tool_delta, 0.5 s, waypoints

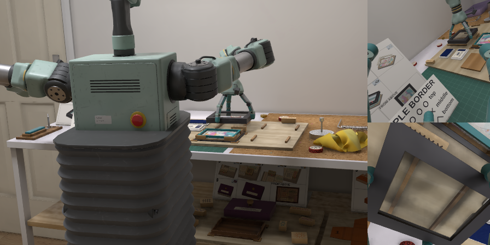R 174 452 2057, 1 100 0, -93 0 36, 142, tips 0 -82 145, 74 40 145, -74 40 145. L -384 284 2002, 89 10 45, 46 -11 -88, 142, tips 0 82 147, 71 -41 147, -71 -41 147. Base. Camera 1313, -1 22 97, 100 5 0

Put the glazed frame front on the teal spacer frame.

R628501498500501500493t500510503i476492507m524492507 L500500500 B500500500
